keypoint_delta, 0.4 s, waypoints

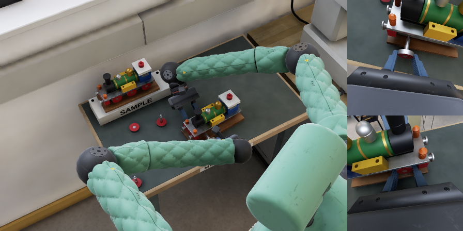R 20 1515 1070, 40 65 -65, -85 0 -53, 40. L 90 1513 958, -38 71 60, 85 0 53, 40. Base. Camera 1552, -3 81 59, 100 4 0

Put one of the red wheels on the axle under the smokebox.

R501500499492500494509500504 L500499503491501494508501505
